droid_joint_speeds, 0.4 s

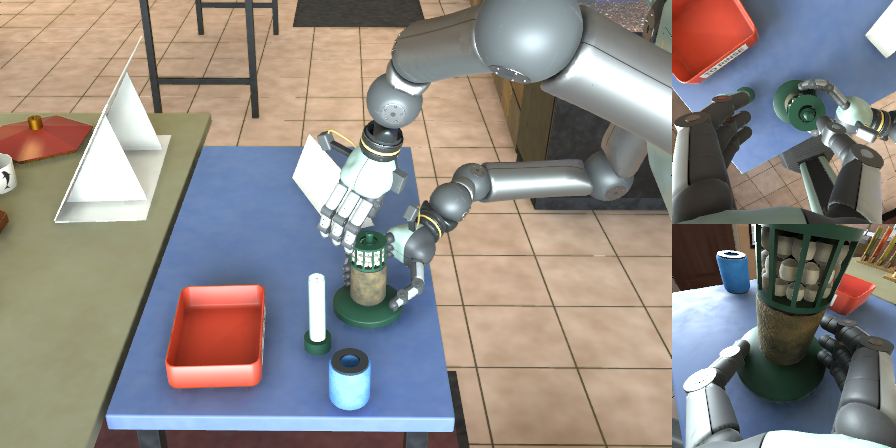R joints 3 21 -18 103 -43 -10 100, 540 0 38, 51 81 -30, 86 -47 19, 81, tips 0 -50 145, 23 49 147, 0 49 147, -23 49 147. L joints 122 20 -123 105 -51 10 -119, 566 49 192, 24 -15 -96, -43 -90 3, 77, tips 0 48 145, 23 -47 146, 0 -47 147, -23 -47 146. Torso joints 698. Base. Camera 428 1065 822, 14 -84 -52, -99 -16 0

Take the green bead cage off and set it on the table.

[0.00, 0.00, 0.00, 0.00, 0.00, 0.00, 0.00, 0.32, 0.000, 0.000, 0.000, 0.000, 0.000, 0.000, 0.000, 0.000, 0.000, 0.000, 0.000, 0.000, -0.13, -0.01, -0.03, 0.25, 0.26, -0.48, -0.29, 0.38, 0.000, 0.000, 0.000, 0.000, 0.000, 0.000, 0.000, 0.000, 0.000, 0.000, 0.000, 0.000, 0.000, 0.000, 0.000, 0.000]
